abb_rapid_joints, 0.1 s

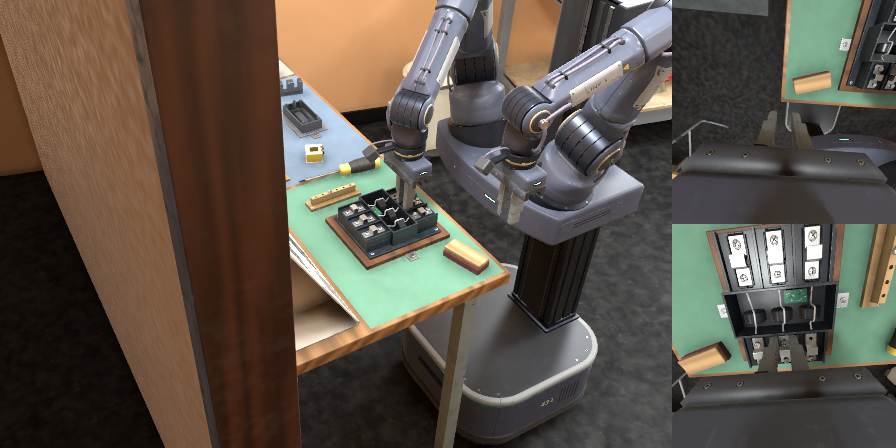R joints -57 49 -28 93 6 54 31, 417 57 927, 0 0 -100, 1 -100 0, 15. L joints 8 -2 5 114 -21 68 5, 341 289 1027, 0 0 -100, -1 -100 0, 20. Torso joints 499. Base. Camera 1146 1091 1915, -36 -67 -64, -88 48 0
T_ROB_R: MoveAbsJ [-57.0,48.7,-28.2,92.6,5.7,54.1,31.0], vmax, fine, tool0;
T_ROB_R: g_MoveTo 14.6;
T_ROB_L: MoveAbsJ [8.1,-1.5,5.3,114.0,-21.4,68.0,5.0], vmax, fine, tool0;
T_ROB_L: g_MoveTo 20.1;
Set_torso [498.8];
Set_base [0.0,0.0,0.0];

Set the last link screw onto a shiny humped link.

T_ROB_R: MoveAbsJ [-57.0,48.4,-28.3,92.4,5.6,54.6,31.0], vmax, fine, tool0;
T_ROB_R: g_MoveTo 22.6;
